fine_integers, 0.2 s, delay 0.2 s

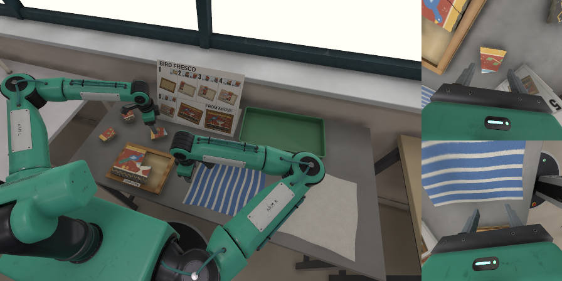R 379 -92 94, 0 -1 -100, -100 -10 0, 58. L 563 170 83, 1 0 -100, 87 49 1, 74. Base. Camera 95 -302 838, 51 21 -84, 31 -95 -4
37950,-9182,9443,23239,-21089,60,5822,56299,16955,8315,15816,27100,83,7382,0,0,0

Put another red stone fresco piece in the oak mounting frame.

40200,-20382,10123,22795,-21522,92,4923,56281,16891,8337,15821,27094,66,7382,2,4,-3
